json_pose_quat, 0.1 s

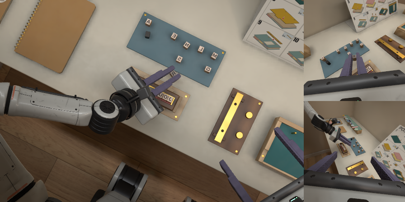R 391 -78 252, 42 69 -59, 85 -52 -1, 128. L 483 157 77, 69 -33 -65, -44 -90 0, 14. Base. Camera 306 126 1303, 8 4 -100, 46 -89 0
{"right": {"position": [0.391, -0.078, 0.252], "rotation": [0.223, -0.780, -0.433, -0.393], "gripper": 0.128}, "left": {"position": [0.483, 0.157, 0.077], "rotation": [0.094, 0.884, -0.203, 0.410], "gripper": 0.014}, "base": [0.000, 0.000, 0.000]}

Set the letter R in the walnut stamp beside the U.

{"left": {"position": [0.478, 0.162, 0.077], "rotation": [0.127, 0.865, -0.274, 0.401], "gripper": 0.011}}
